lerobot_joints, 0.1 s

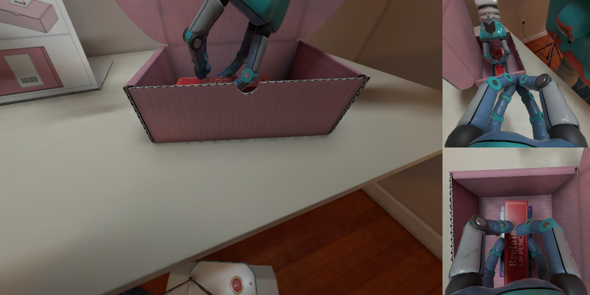R joints 77 36 -66 114 81 -65 133, 390 11 55, -3 53 -85, 73 -57 -38, 31, tips 0 -14 117, 9 0 115, 0 30 122, -30 0 122. L joints 26 63 -7 122 -50 73 -97, 357 174 179, -16 -90 -41, -74 -16 65, 3, tips 0 8 122, 6 0 123, 0 -8 123, -8 0 121. Torso joints 343. Base. Head 2 46. Camera 177 -17 136, 68 4 -73, 4 -100 -2
{"right_j1.pos": 76.7, "right_j2.pos": 36.1, "right_j3.pos": -66.4, "right_j4.pos": 113.9, "right_j5.pos": 81.4, "right_j6.pos": -64.5, "right_j7.pos": 133.1, "right_grip.pos": 25, "right_thumb_x.pos": 0.0, "right_thumb_y.pos": -14.3, "right_thumb_z.pos": 117.2, "right_index_x.pos": 8.9, "right_index_y.pos": 0.0, "right_index_z.pos": 114.6, "right_middle_x.pos": 0.0, "right_middle_y.pos": 30.0, "right_middle_z.pos": 122.0, "right_ring_x.pos": -30.1, "right_ring_y.pos": 0.0, "right_ring_z.pos": 122.1, "left_j1.pos": 26.3, "left_j2.pos": 62.9, "left_j3.pos": -6.6, "left_j4.pos": 122.1, "left_j5.pos": -50.4, "left_j6.pos": 73.2, "left_j7.pos": -97.4, "left_grip.pos": 3, "left_thumb_x.pos": 0.0, "left_thumb_y.pos": 8.4, "left_thumb_z.pos": 122.1, "left_index_x.pos": 6.4, "left_index_y.pos": 0.0, "left_index_z.pos": 123.2, "left_middle_x.pos": 0.0, "left_middle_y.pos": -8.3, "left_middle_z.pos": 122.8, "left_ring_x.pos": -8.0, "left_ring_y.pos": 0.0, "left_ring_z.pos": 121.4, "t1.pos": 343.3, "forward.pos": 0.0, "left.pos": 0.0, "turn_left.pos": 0.0, "pan.pos": 2.2, "tilt.pos": 45.8}

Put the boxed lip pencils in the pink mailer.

{"right_j1.pos": 76.8, "right_j2.pos": 36.1, "right_j3.pos": -66.4, "right_j4.pos": 113.8, "right_j5.pos": 81.6, "right_j6.pos": -64.7, "right_j7.pos": 133.2, "right_grip.pos": 10, "right_thumb_x.pos": 0.0, "right_thumb_y.pos": -19.9, "right_thumb_z.pos": 119.2, "right_index_x.pos": 16.4, "right_index_y.pos": 0.0, "right_index_z.pos": 118.2, "right_middle_x.pos": 0.0, "right_middle_y.pos": 14.0, "right_middle_z.pos": 116.0, "right_ring_x.pos": -14.1, "right_ring_y.pos": 0.0, "right_ring_z.pos": 116.1, "left_j1.pos": 26.2, "left_j2.pos": 63.0, "left_j3.pos": -6.5, "left_j4.pos": 122.1, "left_j5.pos": -50.4, "left_j6.pos": 73.2, "left_j7.pos": -97.3, "left_grip.pos": 0, "left_thumb_x.pos": 0.0, "left_thumb_y.pos": 6.7, "left_thumb_z.pos": 121.2, "left_index_x.pos": 0.5, "left_index_y.pos": 0.0, "left_index_z.pos": 120.0, "left_middle_x.pos": 0.0, "left_middle_y.pos": -4.7, "left_middle_z.pos": 121.2, "left_ring_x.pos": -5.5, "left_ring_y.pos": 0.0, "left_ring_z.pos": 120.3, "t1.pos": 343.2, "forward.pos": 0.0, "left.pos": 0.0, "turn_left.pos": 0.0, "pan.pos": 2.2, "tilt.pos": 45.8}
